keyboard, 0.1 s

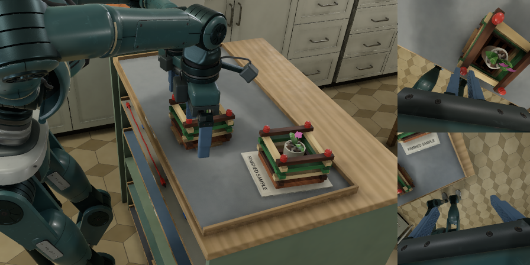R 21 490 642, 0 100 0, 19 0 -98, 110. L -34 646 1038, 0 100 1, 63 0 -78, 17. Base. Camera 781, 3 61 79, 100 -5 0

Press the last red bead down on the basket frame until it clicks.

L> x17
